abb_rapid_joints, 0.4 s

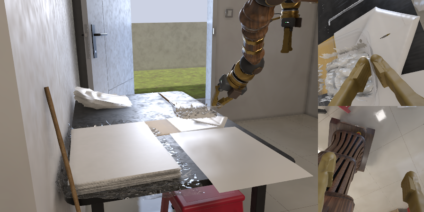R joints 124 46 68 133 109 78 -100, 327 -169 262, 0 0 -100, 0 -100 0, 100. L joints 104 41 42 118 -161 -38 69, 503 162 89, 61 -28 -74, -68 -66 -31, 1. Torso joints 365. Camera 177 1110 345, 50 -83 -26, -86 -51 -2
T_ROB_R: MoveAbsJ [124.4,46.2,68.0,132.6,109.2,77.5,-100.1], vmax, fine, tool0;
T_ROB_R: g_MoveTo 100.0;
T_ROB_L: MoveAbsJ [103.9,40.7,41.7,117.8,-160.6,-37.8,69.4], vmax, fine, tool0;
T_ROB_L: g_MoveTo 1.3;
Set_torso [364.5];

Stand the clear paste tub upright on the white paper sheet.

T_ROB_R: MoveAbsJ [124.4,46.2,68.0,132.7,109.1,77.5,-100.0], vmax, fine, tool0;
T_ROB_L: MoveAbsJ [102.2,62.9,40.1,132.8,-165.8,-41.3,56.5], vmax, fine, tool0;
T_ROB_L: g_MoveTo 0.0;
